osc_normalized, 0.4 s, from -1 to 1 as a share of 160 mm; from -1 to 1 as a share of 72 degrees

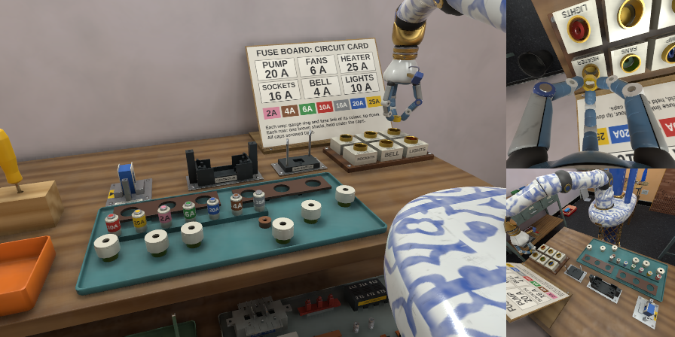R 671 -209 96, 0 1 -100, 69 72 0, 17, tips 0 -21 146, 16 9 146, -9 5 146. Base. Camera -110 384 371, 88 -21 -43, -24 -97 -4

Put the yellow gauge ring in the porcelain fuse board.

[0.002, 0.002, -0.020, 0.000, 0.000, 0.000, 0.97, 0.000, 0.000, 0.000, 0.000, 0.000, 0.000, 0.000, 0.000, 0.000, 0.000, 0.000, 0.000]
